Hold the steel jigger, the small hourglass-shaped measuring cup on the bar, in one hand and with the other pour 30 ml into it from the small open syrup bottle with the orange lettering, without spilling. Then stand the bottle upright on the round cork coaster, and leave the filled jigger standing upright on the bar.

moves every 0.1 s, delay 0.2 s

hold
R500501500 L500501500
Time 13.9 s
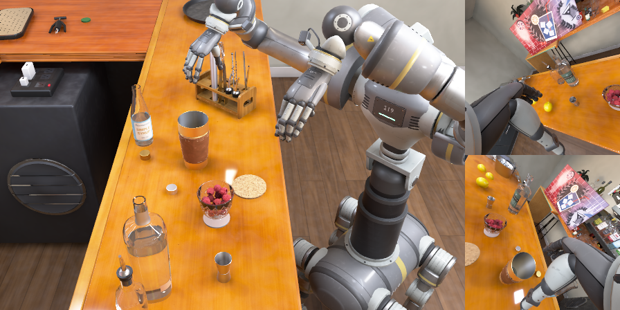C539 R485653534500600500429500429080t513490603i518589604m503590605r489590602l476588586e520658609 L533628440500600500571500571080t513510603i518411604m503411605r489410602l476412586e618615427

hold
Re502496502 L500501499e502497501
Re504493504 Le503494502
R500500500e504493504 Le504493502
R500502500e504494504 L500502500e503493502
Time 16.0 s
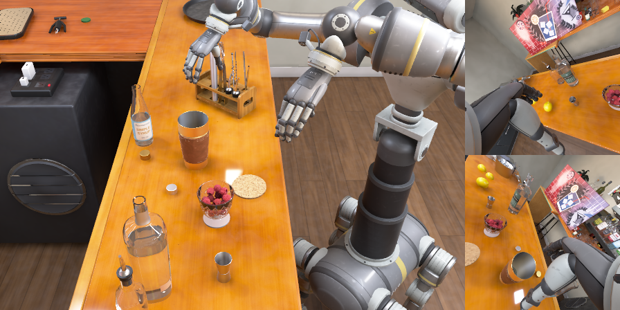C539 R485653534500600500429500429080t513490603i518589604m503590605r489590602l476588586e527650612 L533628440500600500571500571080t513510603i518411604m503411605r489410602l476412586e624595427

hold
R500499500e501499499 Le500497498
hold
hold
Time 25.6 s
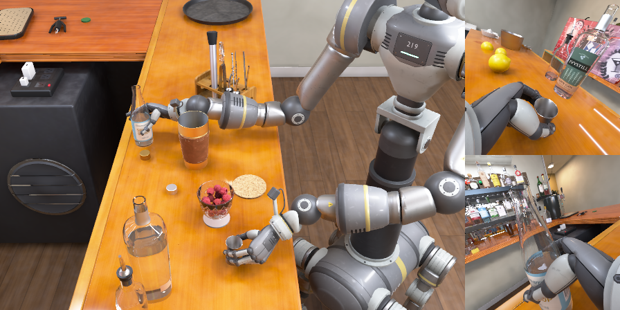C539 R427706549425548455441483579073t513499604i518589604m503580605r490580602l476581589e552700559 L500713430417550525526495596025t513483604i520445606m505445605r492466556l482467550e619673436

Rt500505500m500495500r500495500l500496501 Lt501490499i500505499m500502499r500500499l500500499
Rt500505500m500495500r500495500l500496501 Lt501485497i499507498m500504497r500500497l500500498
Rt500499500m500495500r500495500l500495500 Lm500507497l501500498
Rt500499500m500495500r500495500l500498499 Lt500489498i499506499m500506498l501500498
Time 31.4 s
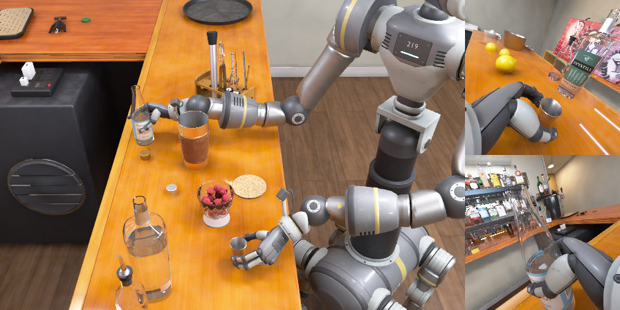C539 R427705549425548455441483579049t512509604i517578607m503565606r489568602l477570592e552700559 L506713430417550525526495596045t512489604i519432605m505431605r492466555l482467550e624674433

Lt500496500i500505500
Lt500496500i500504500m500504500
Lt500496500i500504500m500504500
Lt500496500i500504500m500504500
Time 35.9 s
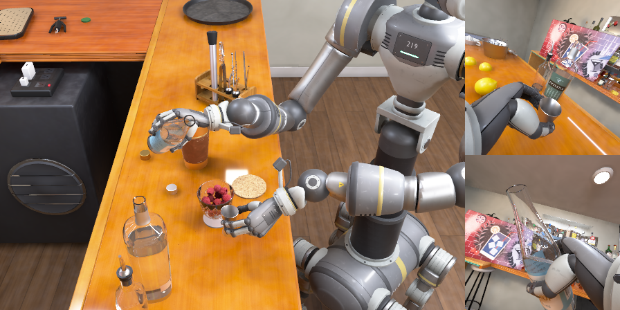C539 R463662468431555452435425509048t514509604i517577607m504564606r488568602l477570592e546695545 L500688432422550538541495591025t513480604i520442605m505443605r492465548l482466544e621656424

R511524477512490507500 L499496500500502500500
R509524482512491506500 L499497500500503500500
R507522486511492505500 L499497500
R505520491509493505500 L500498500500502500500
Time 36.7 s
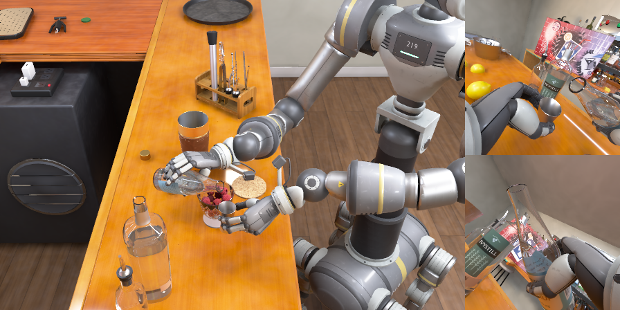C539 R470682451433558454452419467048t514509604i517577607m504564606r489568602l477570592e544695548 L499685432425550543547495588025t513480604i520442605m505443605r492465548l482466544e621652423

hold
hold
hold
R500498501
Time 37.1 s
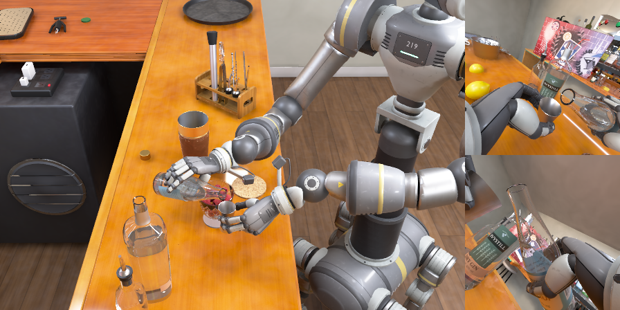C539 R470686450433559454455419462048t514509604i517577607m504564606r489568603l477570592e544694549 L499685432425550544548495588025t513480604i520442605m505443605r492465548l482466544e620652423

hold
R500497501
hold
hold
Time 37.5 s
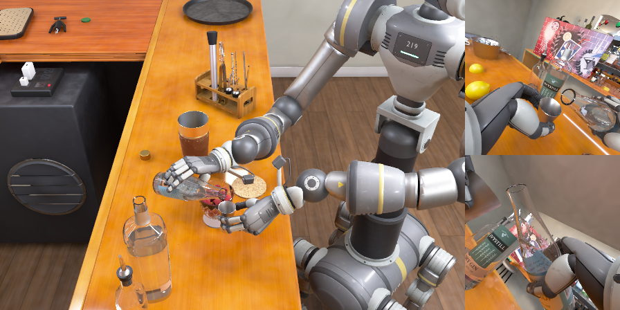C539 R470685451433559454455419462048t514509604i517577607m504564606r489568603l477570592e544694549 L499685432425550544548495588025t513480604i520442605m505443605r492465548l482466544e620652423

R501498500501500501500
R501496500502500503500
R500494500504500505500
R500493500505500506500 L501499500499500499500
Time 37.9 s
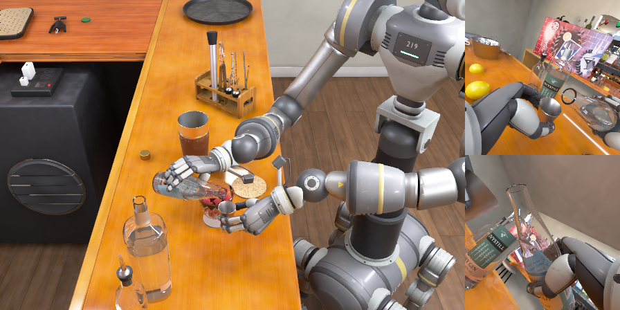C539 R470685451433559455455419462048t513509604i517577607m504564606r489568603l477570592e543694550 L499685432425550544548495588025t513480604i520442605m505443605r492465548l482466544e620652423

R501493499505500507500t501540488r501498500e494496502
R502493498505500507500 L500499500499500499500
R501494498504500505500 L501500500499500498500
R501495499503500504500t504542486i500484501m500483495r500494499l500499500
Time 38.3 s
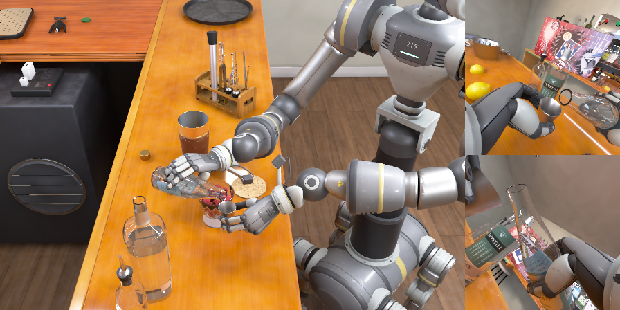C539 R470683451428555458462418457048t513509604i517577607m504564606r489568603l477570592e542693550 L499685432426551543548495588025t513480604i520442605m505443605r492465548l482466544e620652423

R501496500503500504500i500482499l500496500
R501496500503499503500
R501495500502500502500 L500499500
R501495500501500502500t503544485i500488499m500482495r500494499l500498500
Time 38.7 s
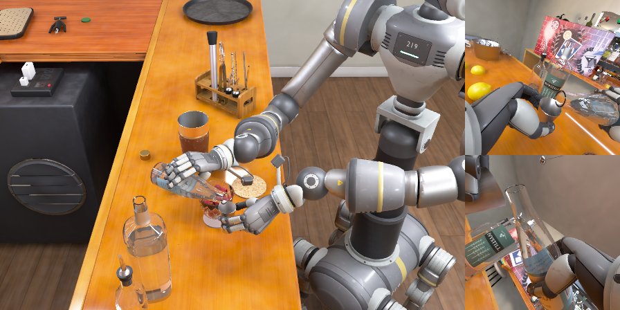C539 R470681450424552461468418452047t513509604i517573607m503564606r490567602l477569592e541692550 L499685432427553543548495588025t513480604i520442605m505443605r492465548l482466544e620651423

R501496500502500502500i500488499m500481495l500498500
R500496501502500502500t504545484i500487499m501480495l500497500
R500496500502500502500
Rt504546483i500487498m501479494l500497500
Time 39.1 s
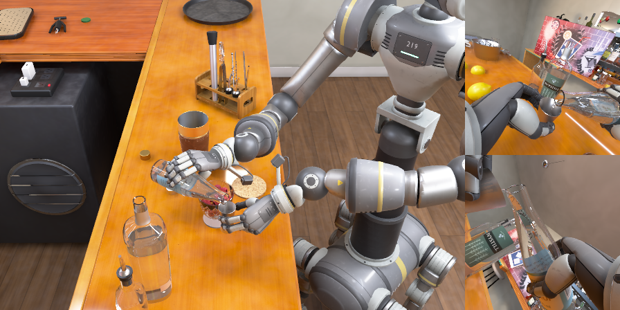C539 R470679450422551462471418450044t513509604i517568606m503564606r489567602l477566592e540692550 L499685432427553543548495588025t513480604i520442605m505443605r492465548l482466544e620651423

hold
R501499501500500500500
hold
Rt503547483m501478493l501497500
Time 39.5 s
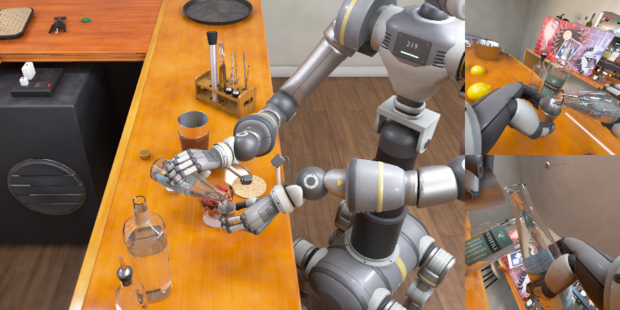C539 R470678450421550463473419448042t515509604i517566605m503563607r489566602l476564592e539691550 L499685432427553543548495588025t513480604i520442605m505443605r492465548l482466544e620651423

hold
hold
hold
hold
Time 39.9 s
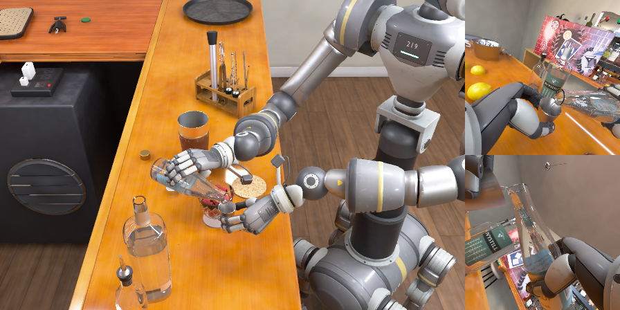C539 R470678450421549463473419449042t515509604i517566605m504563607r489566602l477564592e539691550 L499685432427553543548495588025t513480604i520442605m505443605r492465548l482466544e620651423

hold
hold
hold
hold
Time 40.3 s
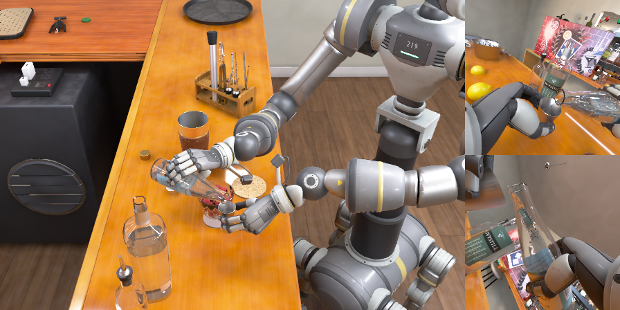C539 R470678450421549463473419449042t515509604i517566605m504563607r489566602l477564592e539691550 L499685432427553543548495588025t513480604i520442605m505443605r492465548l482466544e620651423

hold
hold
hold
hold
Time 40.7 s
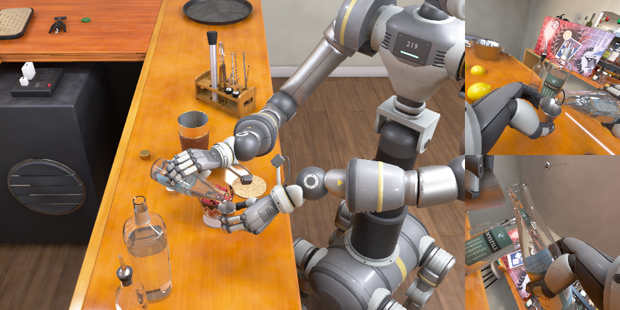C539 R470678450421549463473419449042t515509604i517566605m504563607r489566602l477564592e539691550 L499685432427553543548495588025t513480604i520442605m505443605r492465548l482466544e620651423

hold
hold
hold
R501499500
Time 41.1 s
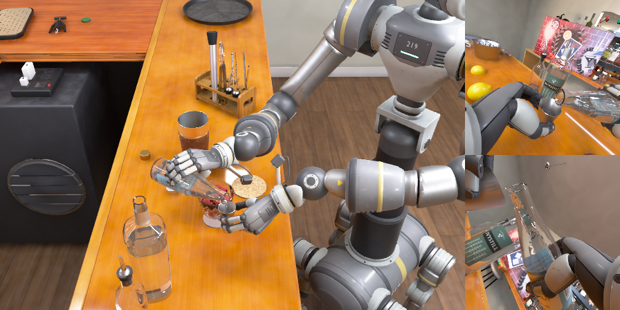C539 R470678450421549463473419449042t515509604i517566605m504563607r489566602l477564592e539691550 L499685432427553543548495588025t513480604i520442605m505443605r492465548l482466544e620651423

hold
hold
R501499500
hold
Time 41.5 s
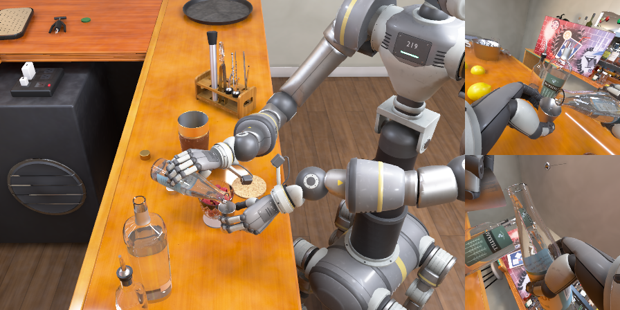C539 R470679450421549463473419449042t515509604i517566605m504563607r489566602l477564592e539691550 L499685432427553543548495588025t513480604i520442605m505443605r492465548l482466544e620651423

hold
hold
hold
hold
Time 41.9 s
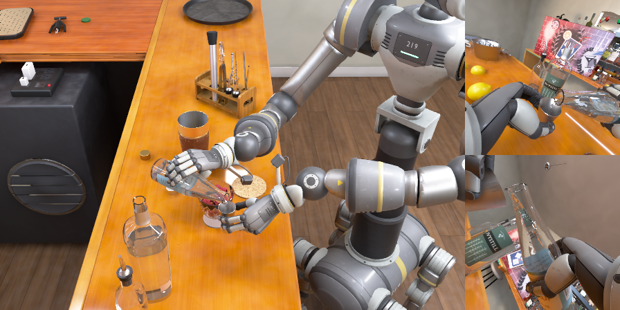C539 R470679450421549463473419449042t515509604i517566605m504563607r489566602l477564592e539691550 L499685432427553543548495588025t513480604i520442605m505443605r492465548l482466544e620651423

hold
hold
hold
hold
